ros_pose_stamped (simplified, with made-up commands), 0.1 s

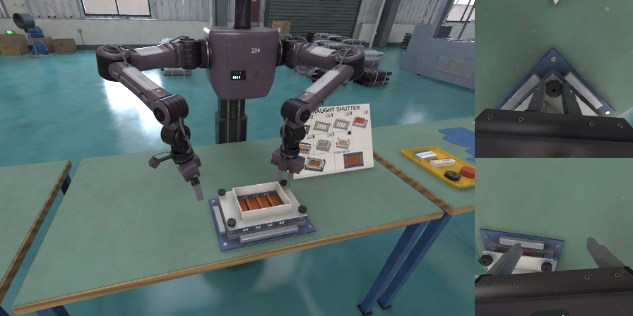R 469 -275 915, -3 17 -98, -97 -26 -1, 110. L 470 68 876, 0 0 -100, 77 64 0, 26. Base. Camera 1129 -311 1449, -81 23 -54, 26 97 3
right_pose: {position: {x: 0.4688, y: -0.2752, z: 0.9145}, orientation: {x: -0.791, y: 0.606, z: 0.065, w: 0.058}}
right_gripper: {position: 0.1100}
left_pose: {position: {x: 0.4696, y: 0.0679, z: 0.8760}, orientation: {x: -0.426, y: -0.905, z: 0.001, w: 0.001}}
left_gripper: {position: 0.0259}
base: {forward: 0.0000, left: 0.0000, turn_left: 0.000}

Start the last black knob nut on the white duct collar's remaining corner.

right_pose: {position: {x: 0.4767, y: -0.2851, z: 0.9107}, orientation: {x: -0.827, y: 0.561, z: 0.032, w: 0.031}}
left_pose: {position: {x: 0.4693, y: 0.0677, z: 0.8756}, orientation: {x: -0.426, y: -0.905, z: 0.002, w: 0.002}}
left_gripper: {position: 0.0000}
base: {forward: 0.0000, left: 0.0001, turn_left: 0.001}
